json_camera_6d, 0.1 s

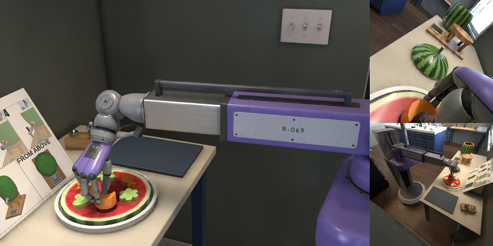R -213 183 972, 3 91 41, -44 38 -82, 15, tips 15 32 122, 24 63 123, 6 61 123, -8 29 66, -17 30 59. Base. Camera 638, -2 -91 -42
{"arm": {"position": [-0.213, 0.183, 0.972], "rotation": [0.898, 0.154, -0.412, -0.439, 0.378, -0.815], "gripper": 0.015, "thumb": [0.015, 0.032, 0.122], "index": [0.024, 0.063, 0.123], "middle": [0.006, 0.061, 0.123], "ring": [-0.008, 0.029, 0.066], "little": [-0.017, 0.030, 0.059]}, "base": [0.000, 0.000, 0.000]}

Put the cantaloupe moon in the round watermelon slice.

{"arm": {"position": [-0.214, 0.188, 0.976], "rotation": [0.905, 0.147, -0.399, -0.425, 0.369, -0.827], "gripper": 0.001, "thumb": [0.016, 0.041, 0.119], "index": [0.023, 0.058, 0.122], "middle": [0.006, 0.057, 0.121], "ring": [-0.008, 0.029, 0.065], "little": [-0.016, 0.031, 0.061]}, "base": [0.000, 0.000, 0.000]}
